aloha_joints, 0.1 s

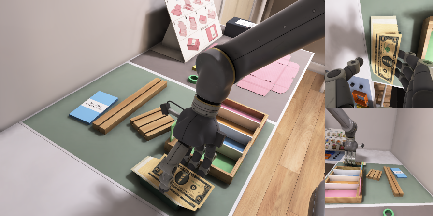R joints 26 8 27 129 8 49 74, 464 83 63, 6 30 -95, -19 -93 -30, 87, tips 0 -56 176, 30 54 178, 0 54 178, -30 55 178. Torso joints 599. Camera 330 522 602, 33 -73 -60, -87 -48 10
[0.453, 0.140, 0.478, 2.253, 0.138, 0.854, 1.299, 0.57, 0.000, -0.056, 0.176, 0.030, 0.054, 0.178, 0.000, 0.054, 0.178, -0.030, 0.055, 0.178, 0.599]

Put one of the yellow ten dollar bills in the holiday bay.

[0.439, 0.119, 0.484, 2.230, 0.124, 0.898, 1.317, 0.57, 0.000, -0.057, 0.176, 0.030, 0.055, 0.178, 0.000, 0.054, 0.178, -0.030, 0.055, 0.178, 0.599]
